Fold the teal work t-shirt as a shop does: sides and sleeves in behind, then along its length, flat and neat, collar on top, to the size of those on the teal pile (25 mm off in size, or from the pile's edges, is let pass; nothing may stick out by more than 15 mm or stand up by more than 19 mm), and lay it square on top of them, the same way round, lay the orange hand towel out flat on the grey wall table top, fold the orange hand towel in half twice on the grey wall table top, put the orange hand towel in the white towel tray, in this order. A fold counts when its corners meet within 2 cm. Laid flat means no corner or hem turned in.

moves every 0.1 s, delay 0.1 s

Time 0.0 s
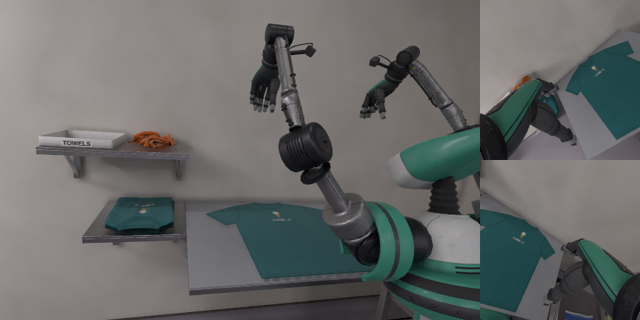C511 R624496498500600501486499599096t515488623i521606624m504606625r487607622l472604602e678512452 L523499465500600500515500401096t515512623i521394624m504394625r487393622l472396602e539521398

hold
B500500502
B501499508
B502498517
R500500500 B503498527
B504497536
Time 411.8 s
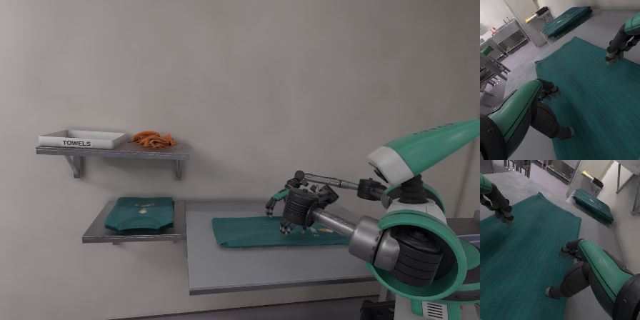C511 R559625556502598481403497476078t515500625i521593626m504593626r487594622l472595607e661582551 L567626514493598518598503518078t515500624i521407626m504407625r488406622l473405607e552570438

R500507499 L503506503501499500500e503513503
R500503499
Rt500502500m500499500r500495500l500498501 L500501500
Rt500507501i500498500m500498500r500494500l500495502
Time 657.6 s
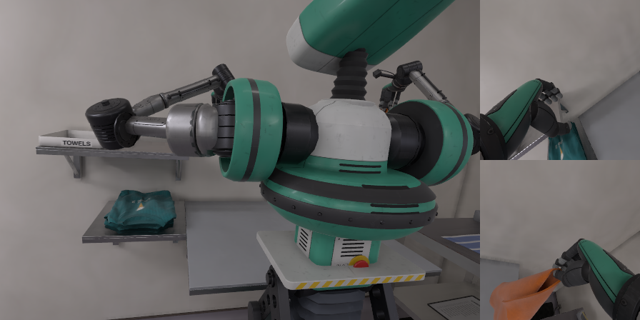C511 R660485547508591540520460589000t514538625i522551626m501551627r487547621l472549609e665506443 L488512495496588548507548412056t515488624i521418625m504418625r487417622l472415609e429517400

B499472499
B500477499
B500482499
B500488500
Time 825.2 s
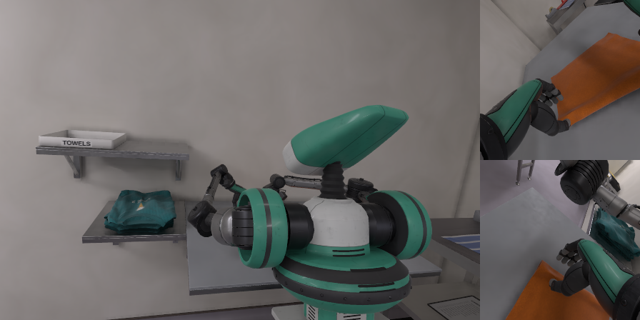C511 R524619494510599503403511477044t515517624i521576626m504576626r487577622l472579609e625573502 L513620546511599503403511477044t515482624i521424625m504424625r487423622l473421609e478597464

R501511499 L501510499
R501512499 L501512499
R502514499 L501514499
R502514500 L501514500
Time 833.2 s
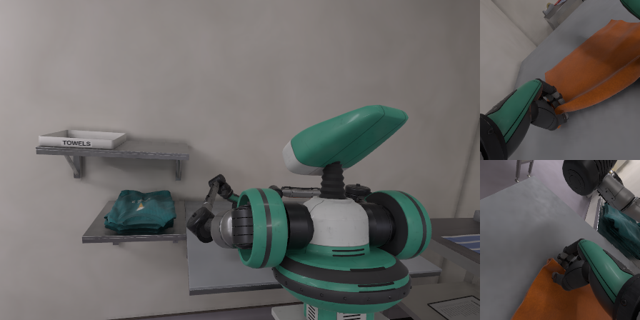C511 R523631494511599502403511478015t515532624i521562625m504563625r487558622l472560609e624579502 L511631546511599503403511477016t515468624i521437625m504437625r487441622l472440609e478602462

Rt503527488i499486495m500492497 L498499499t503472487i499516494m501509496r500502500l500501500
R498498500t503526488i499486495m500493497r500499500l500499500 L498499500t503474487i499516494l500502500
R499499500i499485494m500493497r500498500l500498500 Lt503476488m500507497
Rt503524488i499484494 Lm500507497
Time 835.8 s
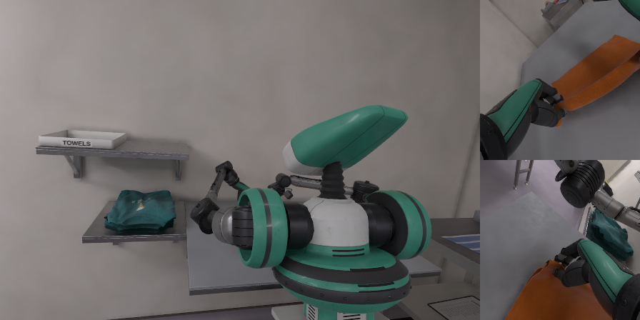C511 R527616495504600502403504478000t517541623i526557626m505556625r487551622l473552610e631574502 L515617547504600501403504478001t516458623i521441626m503444625r487448622l472447609e480595466

R501498499
R501498500500500501500 L501498500
hold
hold
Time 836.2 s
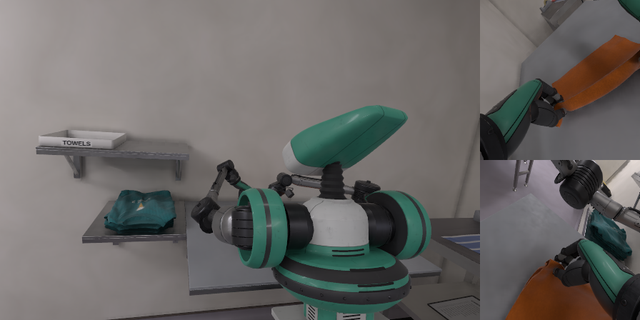C511 R527615495503600501403503478000t517541623i526557626m505556625r487551622l473552610e632574502 L516616547503600501403503478001t516458623i521441626m503444625r487449622l472447609e480594467

hold
R501498499 L500498500
R502496500 L502495500
R504492500 L504491501
R506488501 L506488501
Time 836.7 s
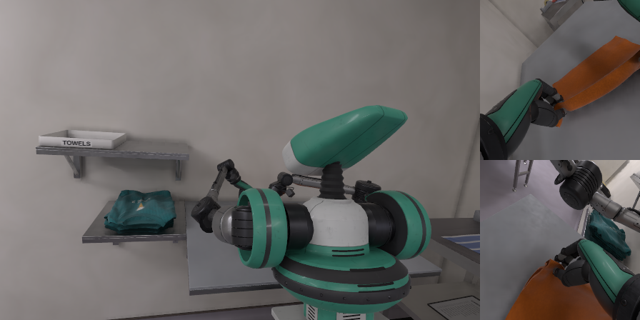C511 R528614495503600501403503478000t517541623i526557626m505556625r487551622l473552610e633574502 L516615547503600501403503478001t516458623i521441626m503444625r487449622l472447609e480594467

R509484501 L508484501
R511481502 L510481502499500500500
R512479502 L512479502
R512478502 L513479502
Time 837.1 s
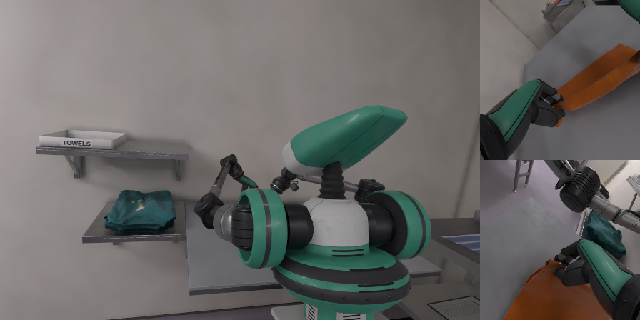C511 R532608496503600501403503478000t517541623i526557626m505556625r487551622l473552610e635572501 L520608548503600500403503478001t516458623i521441626m503444625r487449622l472447609e483591469

R513479502 L513479502500500501500
R513480503 L514479503
R513480503e511491496 L514481503
R513480502499499500500e511491496 L514481502
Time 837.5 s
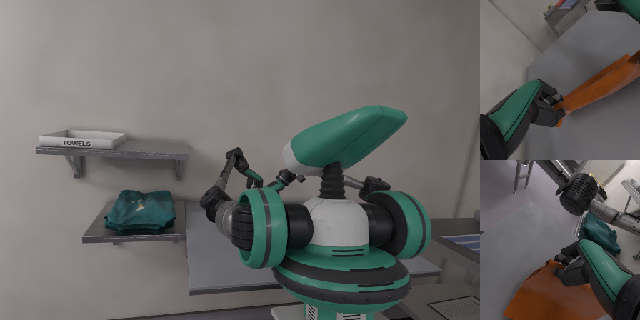C511 R537599497503600501403503478000t517541623i526557626m505556625r487551622l473552610e639570500 L525600549502600500403502478001t516458623i521441626m503444625r487449622l472447609e487585472

R514481502 L514481502500500501500
R515482503500500501500 L515481502
R515481504500500501500 L516481503
R516482503 L516482503500500501500
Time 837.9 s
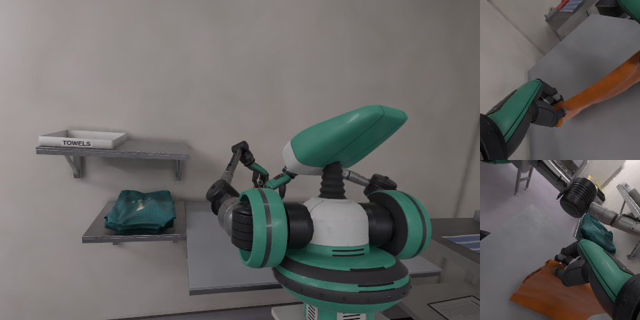C511 R543592498502600501403502477000t517541623i526557626m505556626r487551622l473552610e644567499 L531592550501600500402501478001t516458623i521441626m503444625r487449622l472447609e492579474

R516482503 L516483503
R516482503500500501500 L516482503
R516482503 L516483503501500501500
R516483503 L517483503
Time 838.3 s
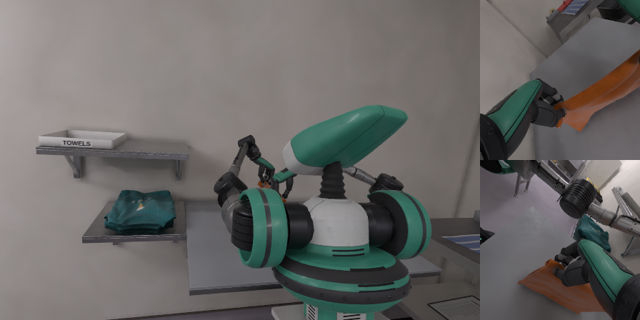C511 R549585500500600501403501477000t517541623i526557626m505556626r487550622l473552610e648565497 L537586552501600499402501478001t516458623i521441626m503444625r487449622l472447609e498572476

R516483503 L517483502
R516483503 L516483502500500500500e517473500
R514485503 L514485502e518473499
R511488502 L511487502e518476498
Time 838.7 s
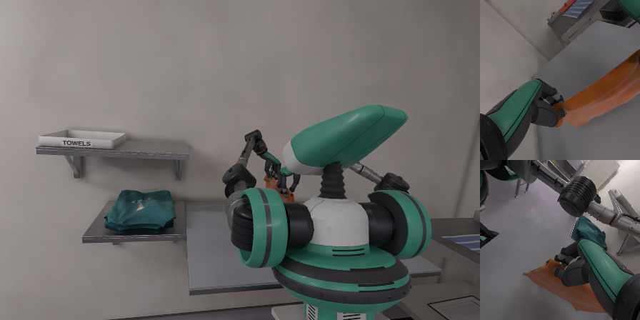C511 R555578501500600501403500477000t517541623i526557626m505556626r487550622l473552610e652564495 L544579553500600500402500478001t516458623i521441626m503444625r487449622l472447609e505564476

R507492501 L508493501e515485499
R504495501 L504495501e510490499
L502497501e505495500
Le501498501
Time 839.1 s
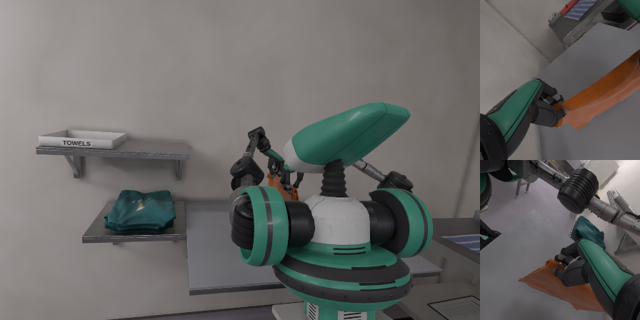C511 R558575502500600501403501477000t517541623i526557626m505556626r487550622l473552610e654562493 L546576554500600500402500478001t516458623i521441626m503444625r487449622l472447609e511557475

R500500500
hold
hold
hold
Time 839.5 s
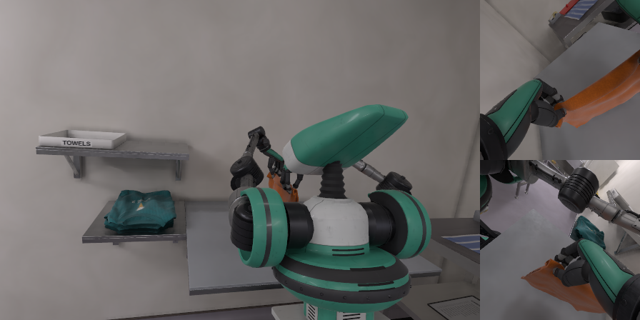C511 R558575502500600500403501478000t517541623i526557626m505556626r487550622l473552610e654563494 L546576554500600500402500478001t516458623i521441626m503444625r487449622l472447609e511556475

hold
hold
hold
hold
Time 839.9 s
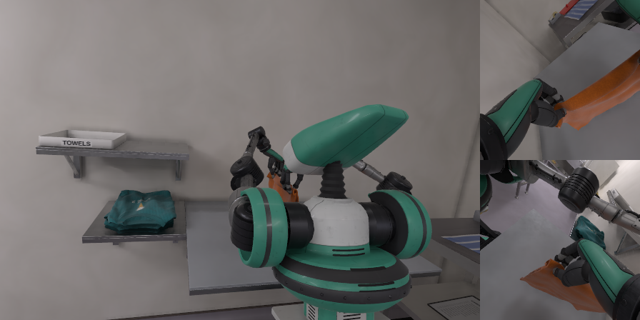C511 R558575502501600500403501477000t517541623i526557626m505556626r487550622l473552610e654563494 L547576554500600500402500478001t516458623i521441626m503444625r487449622l472447609e511556475

hold
hold
hold
hold
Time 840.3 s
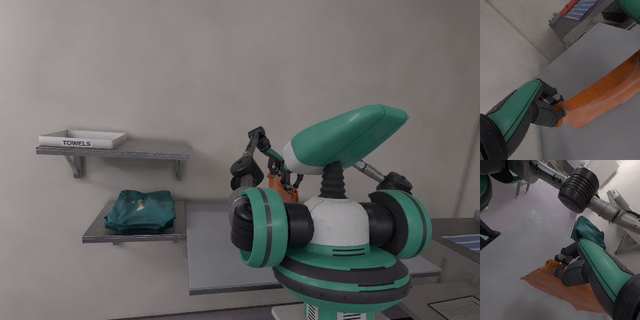C511 R558575502501600500403501477000t517541623i526557626m505556626r487550622l473552610e654563494 L547576554500600500402500478001t516458623i521441626m503444625r487449622l472447609e511556475

hold
hold
hold
hold
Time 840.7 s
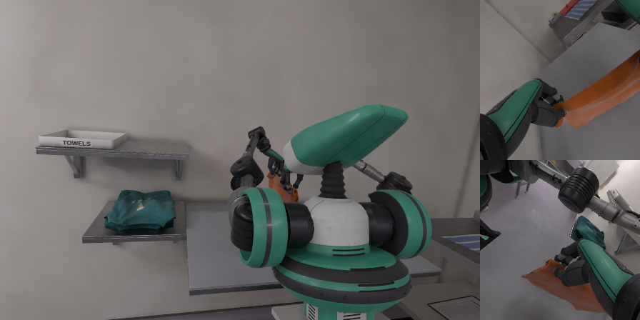C511 R558575502501600500403501477000t517541623i526557626m505556626r487550622l473552610e654563494 L546576554500600500402500478001t516458623i521441626m503444625r487449622l472447609e511556475

hold
hold
hold
hold
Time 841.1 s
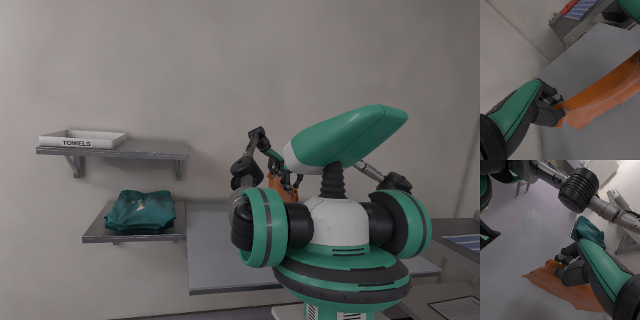C511 R558575502501600500403501477000t517541623i526557626m505556626r487550622l473552610e654563494 L546576554500600500402500478001t516458623i521441626m503444625r487449622l472447609e511556475

hold
R498499499 L498500499
R495499498 L495499499
R489499497 L489499498
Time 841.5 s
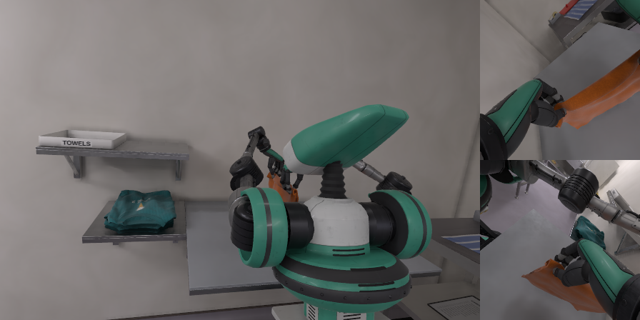C511 R558575502501600500403501477000t517541623i526557626m505556626r487550622l473552610e654563494 L546576554500600500402500478001t516458623i521441626m503444625r487449622l472447609e510557475

R484500497 L484499496
R479500495 L478500495e475508501
R475500494e483493507 L474500495e474506498
R472500494500500501500e480493507 L472499494
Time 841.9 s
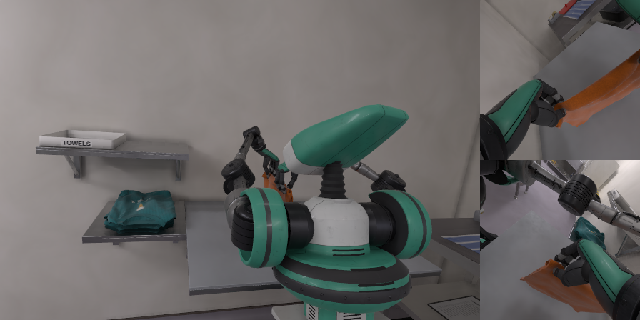C511 R551575500501600500403501477000t517541623i526557626m505556626r487550622l473552610e649562496 L539576552500600500402500478001t516458623i521441626m503444625r487449622l472447609e503559475

R472500494e477493507 L472499493
R471501493e476495507 L471501493
R471500493e475494506 L471500494
R471500493e476495505 L471500494
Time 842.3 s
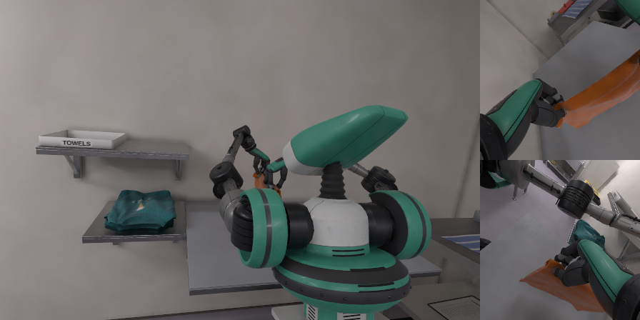C511 R539575498500600500403500477000t517541623i526557626m505556626r487550622l473552610e640559498 L528576549500600500402500478001t516458623i521441626m503444625r487449622l472447609e493562474

R472500493e476495504 L471500494
R471501494e476494503 L470501494
R470502494 L470501494
R469502493 L470502494
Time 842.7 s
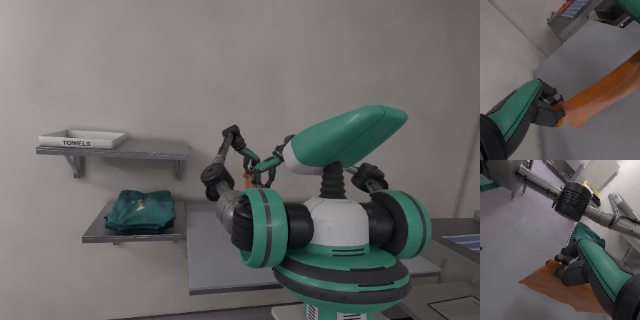C511 R528576495500600500403500477000t517541623i526557626m505556626r487550622l473552610e630557500 L516577547500600500402500478001t516458623i521441626m503444625r487449622l472447609e486564471

R469502493 L470502494
R470503493 L470503494500500501500
R472504493 L471503494
R475505494 L474504494
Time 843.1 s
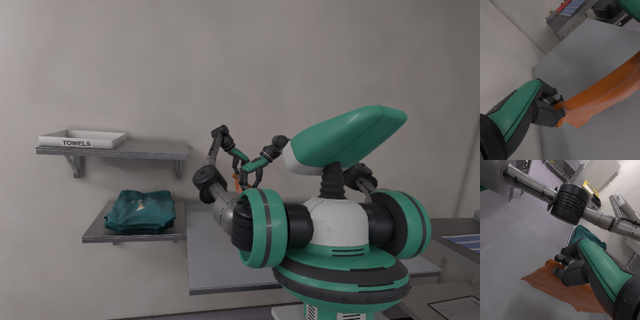C511 R515577492500600500403500477000t517541623i526557626m505556626r487550622l473552610e619556500 L504578544500600500402500478001t516458623i521441626m503444625r487449622l472447609e480566469

R477506495 L476505495
R482508496500500501500e487498498 L481508496
R487509497e492501499 L486509497
R493507498500500501500e496503500 L492508498500500501500
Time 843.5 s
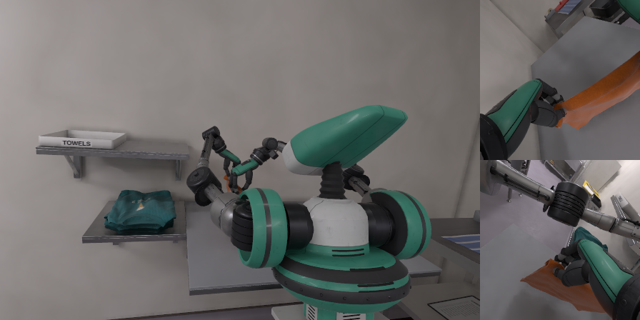C511 R507580490500600500403500477000t517541623i526557626m505556626r487550622l473552610e610556499 L495581542500600500402500478001t516458623i521441626m503444625r487449622l472447609e475567467

R496506498e497505501 L496505499
R498502499500500501500e501500500
Re501500500 L499501500
hold
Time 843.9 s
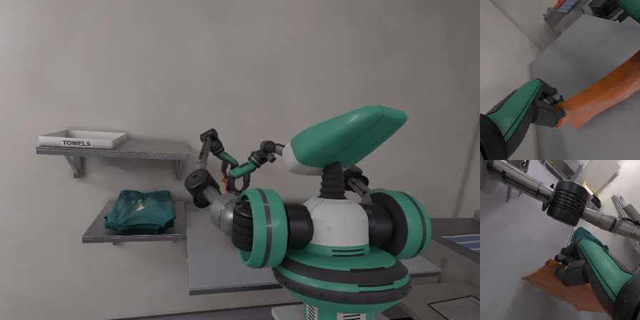C511 R505582490499600500403499477000t517541623i526557626m505556626r487550622l473552610e609557499 L493583542499600500402499478001t516458623i521441626m503444625r487449622l472447609e473569466

R501500499 L500500499
R501502499 L501502499
R502504500499500501500 L502503500500500501500
R504507501499500502500 L505507501
